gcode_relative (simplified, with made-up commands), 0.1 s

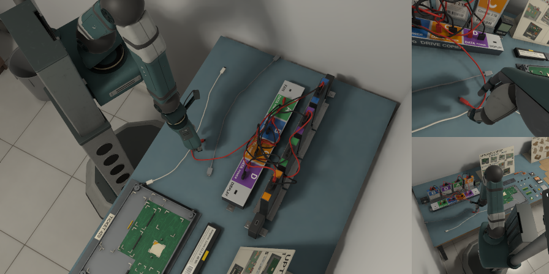R 158 -314 55, 23 31 -93, -19 -92 -35, 18, tips 15 27 125, 15 76 126, 7 43 74. Base. Camera -120 -951 1431, 20 40 -89, 82 -57 -7

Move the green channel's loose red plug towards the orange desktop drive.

G91 G1 X-2.5 Y-1.1 Z6.4 A-1.5 B0.4 C1.6 S14.7
M100 (index) 0.1 1.1 0.2
